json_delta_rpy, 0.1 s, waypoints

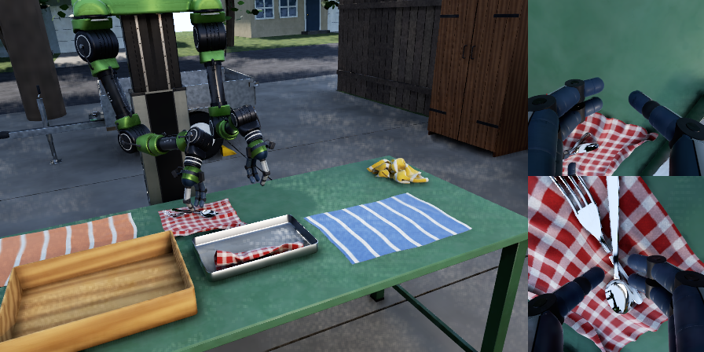R 512 -3 39, 0 -1 -100, -71 70 -1, 23, tips 0 -21 145, 12 20 147, -12 19 147. L 545 230 102, 0 0 -100, 97 26 0, 26, tips 0 22 145, 12 -21 146, -12 -21 147. Base. Camera 1791 -231 673, -86 33 -39, 38 92 -5

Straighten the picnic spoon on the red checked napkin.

{"right": {"position": {"x": 1.0, "y": -0.3, "z": -5.9}, "rotation": {"roll": 0.1, "pitch": 0.0, "yaw": 0.7}, "thumb": {"thumb_x": 0.0, "thumb_y": -0.3, "thumb_z": 0.1}, "index": {"index_x": 0.0, "index_y": 0.0, "index_z": 0.7}, "middle": {"middle_x": 0.0, "middle_y": 0.3, "middle_z": 0.1}}, "left": {"position": {"x": 0.4, "y": 0.1, "z": 0.2}, "rotation": {"roll": 0.2, "pitch": 0.1, "yaw": -0.3}, "grip": 0.21, "thumb": {"thumb_x": 0.0, "thumb_y": 0.3, "thumb_z": 0.1}, "index": {"index_x": 0.0, "index_y": -0.7, "index_z": 0.3}, "middle": {"middle_x": 0.0, "middle_y": -0.4, "middle_z": 0.1}}, "base": {"forward": -0.2, "left": -0.1, "turn_left": 0.0}}
